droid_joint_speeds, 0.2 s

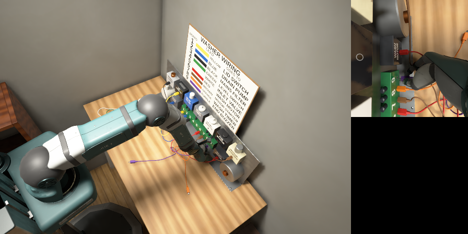R joints 14 71 88 -10 129, 683 -142 70, 82 27 -50, -28 -57 -77, 0, tips 14 36 124, 18 56 125, 7 45 62. Torso joints 860. Base. Camera 110 -425 1134, 44 40 -80, 73 -68 7

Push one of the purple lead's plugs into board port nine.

[-0.01, 0.02, -0.06, 0.04, 0.01, 1.00, 0.000, 0.000, 0.000, 0.000, 0.000, 0.000, 0.000, 0.000, 0.000, 0.000, 0.000, 0.000, 0.00]
